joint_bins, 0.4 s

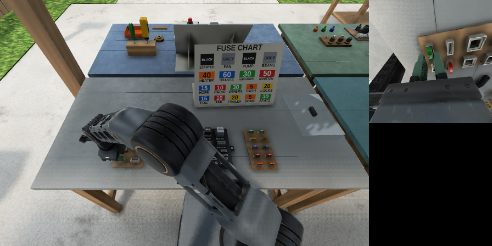R joints -65 46 84 0 49 -33, 282 483 63, 0 1 -100, 99 14 1, 19. Torso joints 534. Base. Head 8 54. Camera 13 177 703, 58 8 -81, 14 -99 0

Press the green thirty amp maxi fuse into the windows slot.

128 134 127 128 124 128 50 128 128 128 128 128 128
